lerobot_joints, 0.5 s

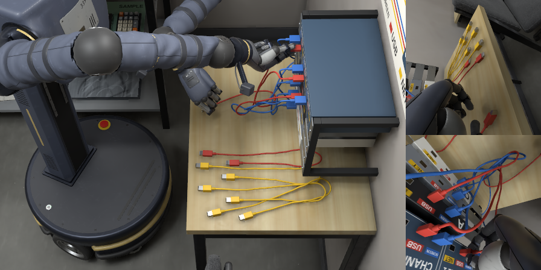R joints 125 2 -135 89 39 1 -68, 619 157 246, 65 76 3, -17 19 -97, 0, tips 13 38 123, 16 57 126, 6 44 64, -10 42 57, -22 40 52. L joints 67 33 -92 131 20 -89 44, 442 66 38, 34 35 -87, -73 69 0, 9, tips 18 -29 106, 18 -64 107, 7 -44 74, -10 -40 66, -22 -40 59. Torso joints 646. Camera 885 -827 1394, -26 49 -84, 90 43 -3
{"right_j1.pos": 125.3, "right_j2.pos": 1.8, "right_j3.pos": -134.7, "right_j4.pos": 89.4, "right_j5.pos": 39.4, "right_j6.pos": 1.1, "right_j7.pos": -68.0, "right_grip.pos": 0, "right_thumb_x.pos": 13.2, "right_thumb_y.pos": 38.4, "right_thumb_z.pos": 123.2, "right_index_x.pos": 15.9, "right_index_y.pos": 56.9, "right_index_z.pos": 125.5, "right_middle_x.pos": 6.4, "right_middle_y.pos": 44.5, "right_middle_z.pos": 64.3, "right_ring_x.pos": -10.4, "right_ring_y.pos": 42.2, "right_ring_z.pos": 57.4, "right_little_x.pos": -21.9, "right_little_y.pos": 40.3, "right_little_z.pos": 52.1, "left_j1.pos": 67.4, "left_j2.pos": 32.9, "left_j3.pos": -92.4, "left_j4.pos": 131.2, "left_j5.pos": 20.0, "left_j6.pos": -89.4, "left_j7.pos": 44.4, "left_grip.pos": 10, "left_thumb_x.pos": 17.7, "left_thumb_y.pos": -29.4, "left_thumb_z.pos": 105.7, "left_index_x.pos": 17.7, "left_index_y.pos": -63.5, "left_index_z.pos": 107.2, "left_middle_x.pos": 6.6, "left_middle_y.pos": -43.6, "left_middle_z.pos": 73.7, "left_ring_x.pos": -9.8, "left_ring_y.pos": -40.3, "left_ring_z.pos": 66.0, "left_little_x.pos": -21.5, "left_little_y.pos": -39.6, "left_little_z.pos": 59.3, "t1.pos": 646.2}

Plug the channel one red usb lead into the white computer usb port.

{"right_j1.pos": 125.2, "right_j2.pos": 3.8, "right_j3.pos": -133.2, "right_j4.pos": 92.6, "right_j5.pos": 38.2, "right_j6.pos": -1.8, "right_j7.pos": -68.9, "right_grip.pos": 29, "right_thumb_x.pos": 14.8, "right_thumb_y.pos": 17.7, "right_thumb_z.pos": 124.9, "right_index_x.pos": 14.4, "right_index_y.pos": 76.9, "right_index_z.pos": 125.6, "right_middle_x.pos": 6.4, "right_middle_y.pos": 43.8, "right_middle_z.pos": 76.9, "right_ring_x.pos": -10.3, "right_ring_y.pos": 41.0, "right_ring_z.pos": 64.3, "right_little_x.pos": -20.9, "right_little_y.pos": 39.3, "right_little_z.pos": 59.1, "left_j1.pos": 63.2, "left_j2.pos": 29.4, "left_j3.pos": -95.1, "left_j4.pos": 127.9, "left_j5.pos": 14.6, "left_j6.pos": -95.8, "left_j7.pos": 52.6, "left_grip.pos": 11, "left_thumb_x.pos": 17.7, "left_thumb_y.pos": -28.9, "left_thumb_z.pos": 106.4, "left_index_x.pos": 18.0, "left_index_y.pos": -65.4, "left_index_z.pos": 107.8, "left_middle_x.pos": 6.6, "left_middle_y.pos": -43.7, "left_middle_z.pos": 73.8, "left_ring_x.pos": -9.8, "left_ring_y.pos": -40.3, "left_ring_z.pos": 66.7, "left_little_x.pos": -21.3, "left_little_y.pos": -39.6, "left_little_z.pos": 59.4, "t1.pos": 647.2}
